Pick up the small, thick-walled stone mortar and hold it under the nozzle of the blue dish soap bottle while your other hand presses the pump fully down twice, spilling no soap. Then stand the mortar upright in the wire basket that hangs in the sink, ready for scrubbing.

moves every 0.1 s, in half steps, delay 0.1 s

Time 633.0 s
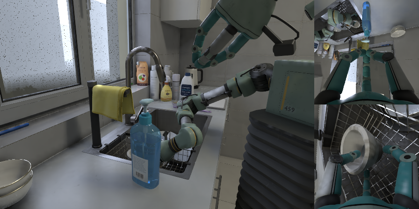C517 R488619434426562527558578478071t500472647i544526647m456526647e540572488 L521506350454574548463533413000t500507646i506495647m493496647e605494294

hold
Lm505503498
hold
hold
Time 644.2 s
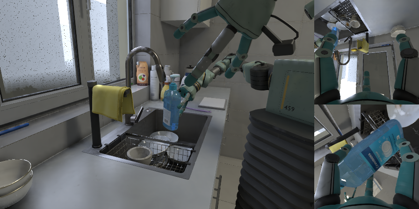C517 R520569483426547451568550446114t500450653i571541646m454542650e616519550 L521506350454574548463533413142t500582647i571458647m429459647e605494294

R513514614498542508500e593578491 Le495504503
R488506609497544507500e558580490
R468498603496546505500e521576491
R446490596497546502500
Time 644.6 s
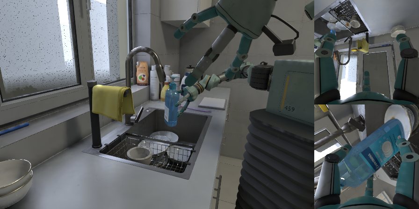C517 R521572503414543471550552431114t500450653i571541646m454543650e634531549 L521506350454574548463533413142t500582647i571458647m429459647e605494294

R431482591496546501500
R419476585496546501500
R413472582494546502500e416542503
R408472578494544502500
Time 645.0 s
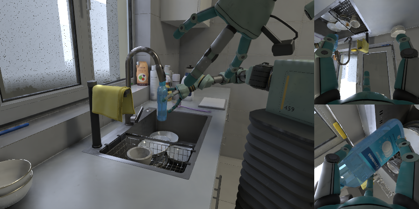C517 R506570522409542497526549417114t500450653i571541646m454543650e625542549 L521506350454575548463533413142t500582647i571458647m429459647e605494294

R406472575494542502500
R402472570496542501500
R400474566496540501500e383486494
R401484564494538502500e381482488
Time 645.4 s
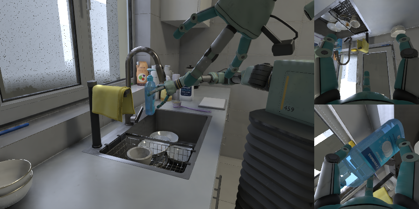C517 R489567535411543518505546411114t500450653i571541646m454543650e607542550 L521506350454575548463533413142t500582647i571458647m429459647e605494294

R406494558494534502500e388478483
R427514546497526502500
R452526529498518501500
R478528514
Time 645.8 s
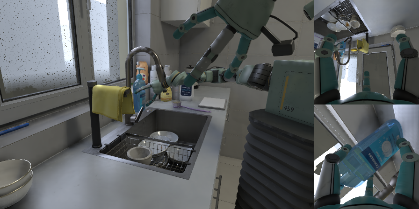C517 R475569544415544530490543410114t500450653i571541646m454543650e594540548 L520506350454575548463533413142t500582647i571458647m429459647e605494294

R493522504
R502512499
R503504498
hold
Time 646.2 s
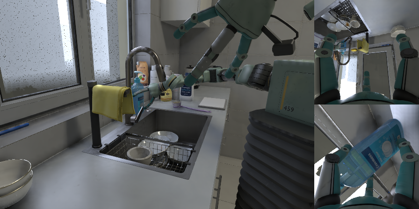C517 R473574546416544532488543411114t500450653i571541646m454543650e590538547 L521506350454574548463533413142t500582647i571458647m429459647e605494294

hold
R505494497501500502500
hold
hold
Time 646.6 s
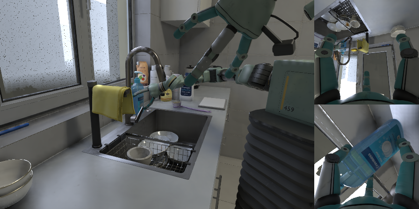C517 R473574546416543532488543411114t500450653i571541646m454542650e590538547 L521506350454574548463533413142t500582647i571458647m429459647e605494294

R503494498
Rt500494499m495501500
Rt500473494m491505498
Rt500475495m483509495
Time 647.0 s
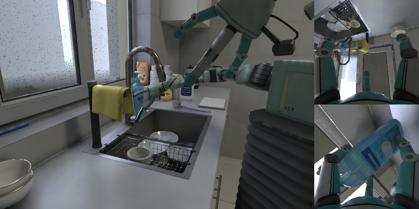C517 R473574545416543532488543411122t500441652i571541646m450543650e590538547 L521506350454574548463533413142t500582647i571458647m429459647e605494294

R504500499t500475493m480507494
R503502501t500485495m479503493
Rt500489496m481500494
Rt500493497m485500494
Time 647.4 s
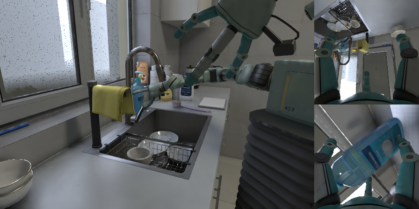C517 R473574545416543532488543411142t500415645i571541646m426549643e590538547 L521506350454574548463533413142t500582647i571458647m429459647e605494294

Rt500494497m490500496
hold
Rm498499499
hold
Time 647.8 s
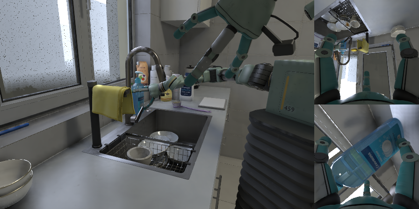C517 R473574545416543532488543411142t500409642i571541646m417549639e590538547 L521506350454574548463533413142t500582647i571458647m429459647e605494294

hold
hold
hold
R508494497
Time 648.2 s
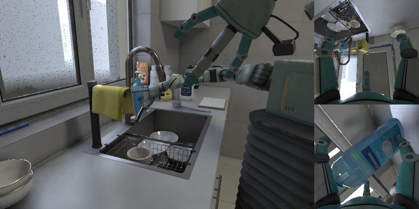C517 R473574545416543532488543411142t500408641i571541646m417548639e590538547 L521506350454574548463533413142t500582647i571458647m429459647e605494294

R517494493
R534490487
R552486480
R575480472
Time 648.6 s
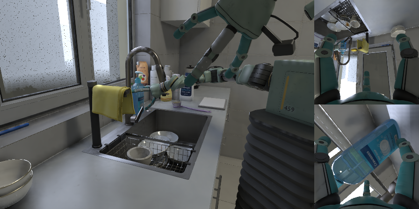C517 R477574544416543533488543411142t500408641i571541646m417548639e594540548 L521506350454574548463533413142t500582647i571458647m429459647e605494294

R594474464e569528510
R607468458e580530509
R609464459e581526506
R602464461e572520503
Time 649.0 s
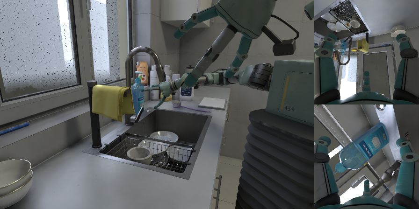C517 R494569537416543533488543411142t500408641i571541646m417548639e607545549 L521506350454574548463533413142t500582647i571458647m429459647e605494294

R588468466e558514500
R566474473
R546480482
R525488491
